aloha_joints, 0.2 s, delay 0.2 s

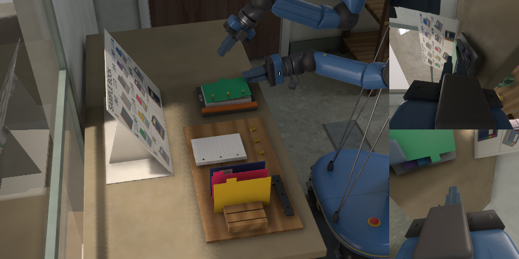R joints -5 7 110 0 -77 -86, 604 -168 108, 64 6 -76, 77 0 64, 0. L joints -52 6 76 -87 -54 4, 538 -73 56, 99 6 -13, -13 1 -99, 12. Torso joints 658. Base. Camera 877 1413 1109, -8 -76 -64, -99 14 -5
[-0.903, 0.102, 1.328, -1.515, -0.951, 0.064, 0.13, -0.092, 0.126, 1.917, -0.003, -1.343, -1.496, 0.00, 0.658, 0.000, 0.000, 0.000]

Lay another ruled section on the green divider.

[-0.906, 0.030, 1.473, -1.387, -0.890, -0.074, 0.13, -0.095, 0.129, 1.913, -0.006, -1.341, -1.493, 0.00, 0.658, 0.000, 0.000, 0.000]
